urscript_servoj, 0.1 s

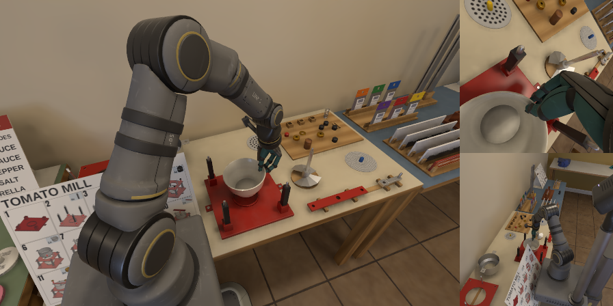R joints 42 33 -14 106 6 34 26, 308 -326 888, -6 47 -88, 10 -87 -48, 0, tips 13 33 104, 17 44 105, 3 45 105. Torso joints 590. Base. Camera -128 -111 1409, 71 -18 -68, -30 -95 -6
servoj([0.7340, 0.5783, -0.2426, 1.8543, 0.0979, 0.5944, 0.4465])
rq_move(255)
set_thumb([0.013, 0.033, 0.104])
set_index([0.017, 0.044, 0.105])
set_middle([0.003, 0.045, 0.105])
set_torso([0.590])
set_base([0.000, 0.000, 0.0000])

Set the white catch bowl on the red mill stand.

servoj([0.7624, 0.5963, -0.2280, 1.8616, 0.1099, 0.5748, 0.4102])
set_thumb([0.020, 0.054, 0.094])
set_index([0.017, 0.029, 0.097])
set_middle([0.003, 0.040, 0.103])
